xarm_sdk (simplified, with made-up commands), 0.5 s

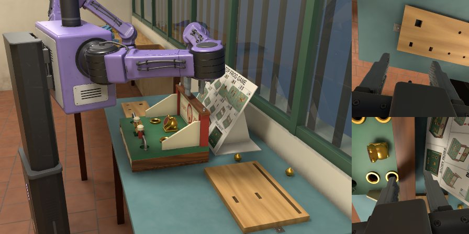R 450 -134 228, 0 1 -100, 99 -11 0, 46. L 401 370 171, 0 0 -100, -20 -98 0, 69. Base. Camera -256 -1202 653, 47 80 -38, 86 -50 0
right.set_servo_cartesian([449.7, -134.2, 227.7, -180.0, -0.3, 83.7])
right.set_gripper_position(416)
left.set_servo_cartesian([400.8, 370.2, 170.8, 179.8, -0.1, -11.4])
left.set_gripper_position(624)
base.move(0.0, 0.0, 0.0)

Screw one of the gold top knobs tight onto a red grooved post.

right.set_servo_cartesian([457.5, -181.6, 229.4, -179.7, 0.0, 106.8])
right.set_gripper_position(444)
left.set_servo_cartesian([401.0, 369.6, 171.0, 179.9, -0.1, -11.4])
base.move(-0.1, 0.0, 0.0)
